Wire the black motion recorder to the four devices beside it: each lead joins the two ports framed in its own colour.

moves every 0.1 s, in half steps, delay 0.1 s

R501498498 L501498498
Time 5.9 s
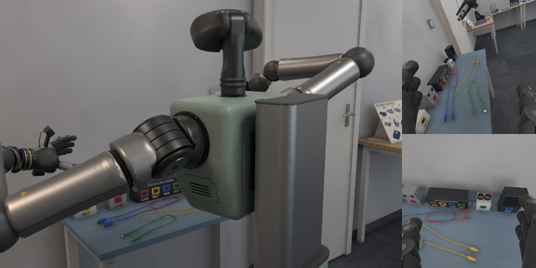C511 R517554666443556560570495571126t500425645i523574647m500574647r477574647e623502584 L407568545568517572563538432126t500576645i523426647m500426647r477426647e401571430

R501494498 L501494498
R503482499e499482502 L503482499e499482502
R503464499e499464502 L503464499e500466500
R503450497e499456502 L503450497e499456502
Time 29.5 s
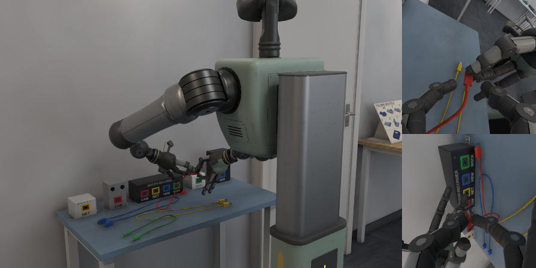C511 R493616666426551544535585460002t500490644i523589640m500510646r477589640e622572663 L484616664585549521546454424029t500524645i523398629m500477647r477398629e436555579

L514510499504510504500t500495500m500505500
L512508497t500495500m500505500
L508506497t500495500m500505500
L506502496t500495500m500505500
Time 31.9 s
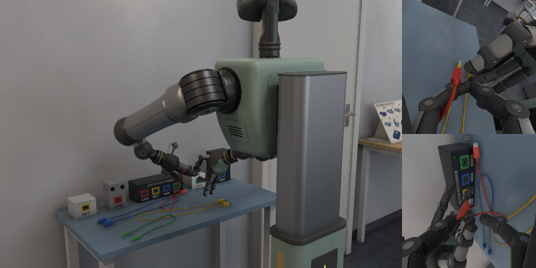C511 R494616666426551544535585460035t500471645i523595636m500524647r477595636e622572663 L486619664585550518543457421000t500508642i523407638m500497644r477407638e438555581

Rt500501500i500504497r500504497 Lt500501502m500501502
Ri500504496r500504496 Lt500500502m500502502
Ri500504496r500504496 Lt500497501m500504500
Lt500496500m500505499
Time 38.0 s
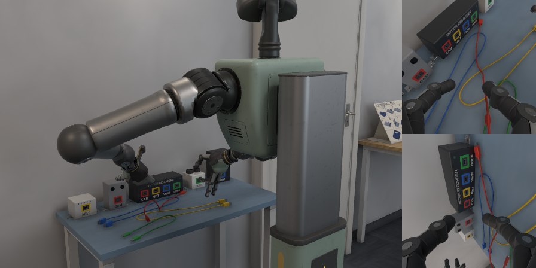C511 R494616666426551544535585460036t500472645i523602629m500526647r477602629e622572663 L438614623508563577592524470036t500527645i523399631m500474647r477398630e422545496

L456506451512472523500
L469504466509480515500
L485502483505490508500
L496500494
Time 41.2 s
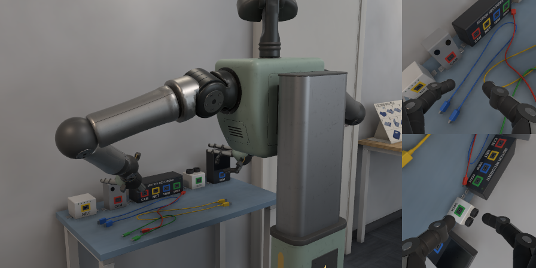C511 R520614684425555537442419504036t500472645i523602629m500526647r477602629e650552658 L430615616489557581592537486036t500527645i523399631m500474647r477398630e424541489

R533496521431550533500
R533496521429550533500
R533496521429550531500
R531498520429550531500
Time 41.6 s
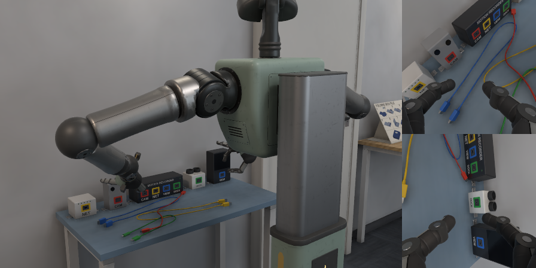C511 R527614689425556536474426562036t500472645i523602629m500526647r477602629e654545657 L430615616489557581592537486036t500527645i523399631m500474647r477398630e424541489

R529496520434548529500
R523498514450536522500
R517498509467526516500
R508498503483514509500
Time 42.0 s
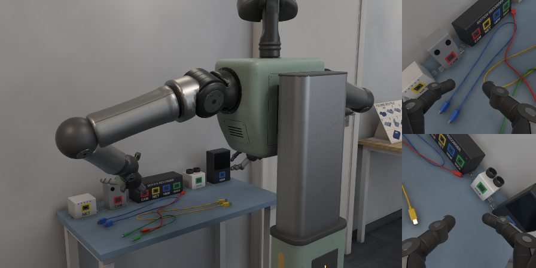C511 R533613693425557534511460591036t500472645i523602629m500526647r477602629e656540657 L430615616489557581592537486036t500527645i523399631m500474647r477398630e424541489

hold
hold
hold
B500503500
B500512500
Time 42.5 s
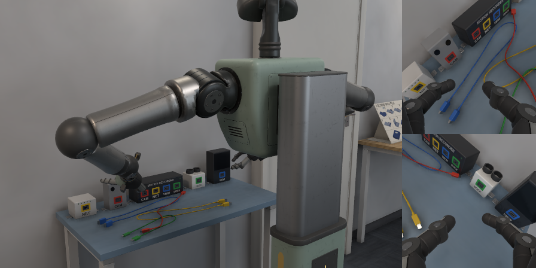C511 R533613693425557534514463592036t500472645i523602629m500526647r477602629e655540657 L430615616489557581592537486036t500527645i523399631m500474647r477398630e424541489

B500525500
B500538500
B500548500
R494496494 B500556500
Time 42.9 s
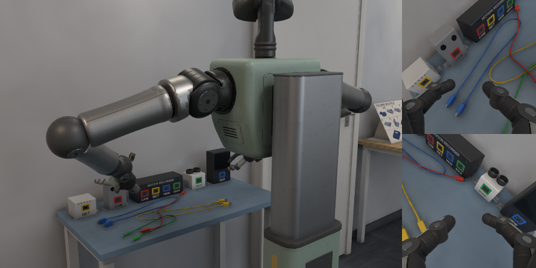C511 R524613686425557534514463592036t500472645i523602629m500526647r477602629e644540648 L421615609489557581592538486036t500527645i523399631m500474647r477398630e412541480

B500561500
B500563500
B500563500
B500559500
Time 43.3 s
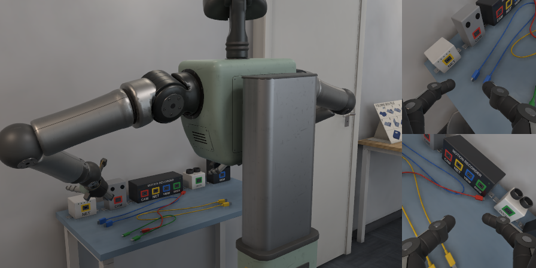C511 R502613670425557534514462592036t500472645i523602629m500526647r477602629e622540631 L399615593489557581592537486036t500527645i523399631m500474647r477398630e390541464

B500552500
B500543500
B500533500
B500520500
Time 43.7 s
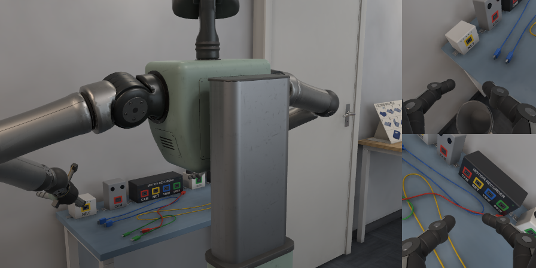C511 R484613657425557535514462592036t500472645i523602629m500526647r477602629e606540620 L381616579489557581592537486036t500527645i523399631m500474647r477398630e375541452

hold
hold
hold
hold
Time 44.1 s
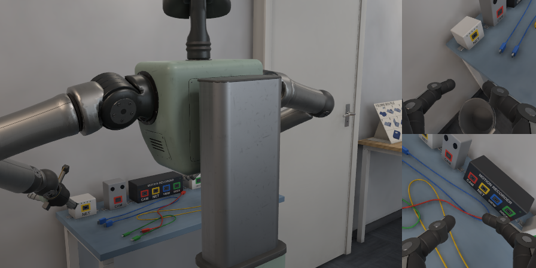C511 R482613656425557534514462592036t500472645i523602629m500526647r477602629e605540619 L379615578489557581592537486036t500527645i523399631m500474647r477398630e374541451

hold
hold
hold
hold
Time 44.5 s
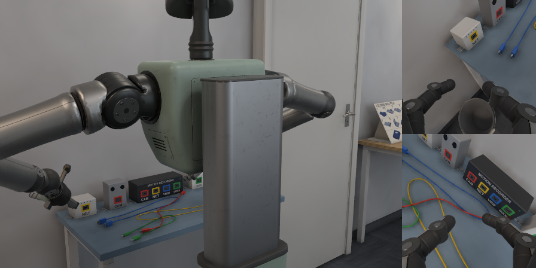C511 R482613655425557534514462592036t500472645i523602629m500526647r477602629e605540619 L379616578489557581592537486036t500527645i523399631m500474647r477398630e373541451

hold
R504498500t500499500m500502500 L514502503498506500500t500499500i500498498
R506496500 L526508506496516498500t500496499i500499499m500505499r500501500
R512494503500502500500 L543516513494528494500t500499500i500498498m500501500r500500499
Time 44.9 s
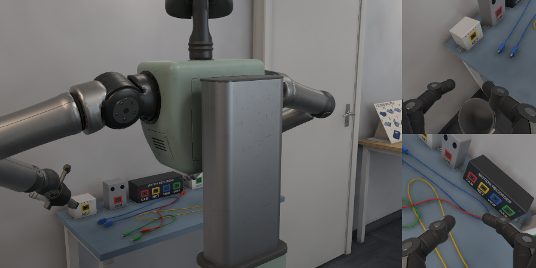C511 R482613656425557534514462592037t500472645i523602629m500526647r477602629e605539619 L381616579492558581591537483036t500527645i523400631m500474646r477398630e373542452

R516494505500504500500 L561524519493536491500i500496497r500499499
R516494507500504500500 L571526521489542491500r500498498
R515494509500504500500 L572526524488544493500i500497498
R517494509500504500500 L570526523489544491500r500496496
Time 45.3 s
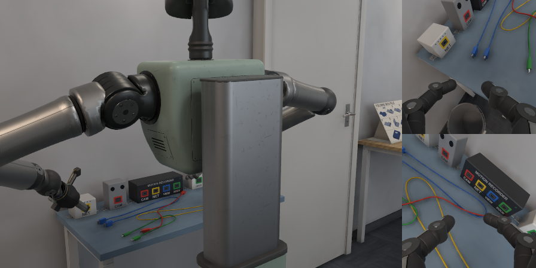C511 R485612657426557536516463591038t500471645i523602629m500527647r477602629e606536619 L394621583517563576585530456033t500526645i523398629m500475646r477401632e372549460

R517494507 L570528523489544491500r500496496
R516492505500502500500 L570526523491542491500r500496496
R516492505500504500500 L572528526491542491500
R516494505500504500500 L572528526489544491500
